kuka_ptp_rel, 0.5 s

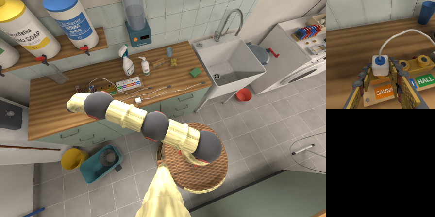R joints -59 75 -5 64 -74 47 -60, 639 647 93, 78 -7 -63, -8 -100 0, 37. Torso joints 412. Camera 34 192 976, 35 -8 -93, -20 -98 1

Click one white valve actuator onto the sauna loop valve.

PTP_REL {A1 0.05, A2 -0.08, A3 0.09, A4 0.13, A5 -0.30, A6 -0.08, A7 0.58}
GRIP(51.6)
